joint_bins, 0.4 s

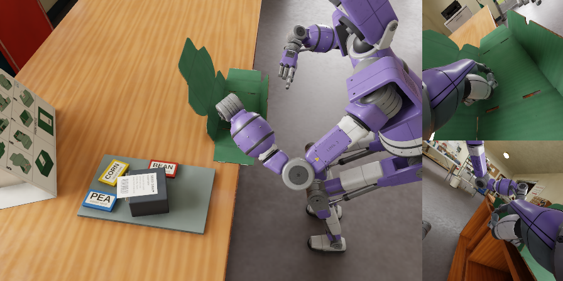R joints 8 47 21 130 111 -70 -66, 323 -182 758, 11 48 -87, 17 85 50, 0, tips 33 78 95, 29 110 121, 5 40 64, -10 37 59. L joints 78 32 -34 99 77 -84 -39, 525 84 754, 1 -6 -100, -17 98 -6, 0, tips 33 -78 95, 29 -110 121, 5 -40 64, -10 -38 59. Torso joints 256. Base. Camera 467 1089 1737, 8 -68 -73, -99 -14 2

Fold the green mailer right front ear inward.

138 156 140 137 108 129 149 0 128 128 128 128 128 128 128 128 128 128 128 128 128 128 128 128 128 128 128 0 128 128 128 128 128 128 128 128 128 128 128 128 128 128 128 128
